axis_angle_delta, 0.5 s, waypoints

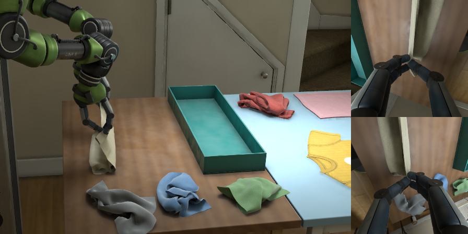R 207 -97 130, 31 -1 -95, 95 -3 31, 0, tips 0 -7 146, 12 4 147, -12 6 147. L 213 115 129, 33 -1 -95, -94 3 -33, 0, tips 0 5 147, 12 -7 147, -12 -6 147. Base. Camera 127 -1543 788, 18 90 -39, 98 -18 4

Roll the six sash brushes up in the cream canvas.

right position: -0.7 0.0 -0.3; rotation: 0.71 -0.21 0.67 0.3; thumb: 0.0 1.6 -0.8; index: 0.0 -1.2 -0.6; middle: 0.0 -1.2 -0.6
left position: -0.7 0.1 -0.3; rotation: -0.28 0.79 0.55 0.3; thumb: 0.0 -1.7 -0.9; index: 0.0 1.3 -0.6; middle: 0.0 1.1 -0.5
base: 0.0 0.0 0.0
